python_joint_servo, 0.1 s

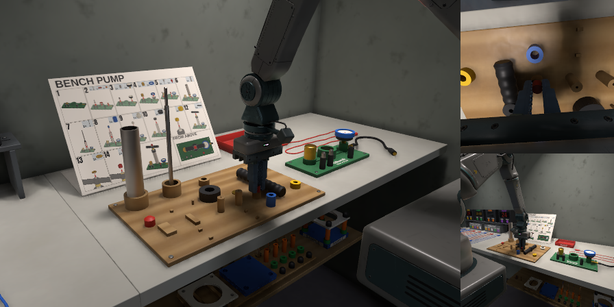R joints -15 43 -3 112 6 25 4, 519 103 30, 1 1 -100, -6 100 1, 14. Torso joints 541. Base. Camera -61 591 386, 77 -54 -34, -58 -81 0
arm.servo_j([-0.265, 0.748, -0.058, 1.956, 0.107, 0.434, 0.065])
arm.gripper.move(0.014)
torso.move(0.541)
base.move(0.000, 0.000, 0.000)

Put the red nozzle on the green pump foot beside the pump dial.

arm.servo_j([-0.268, 0.720, -0.062, 1.962, 0.104, 0.456, 0.068])
arm.gripper.move(0.010)
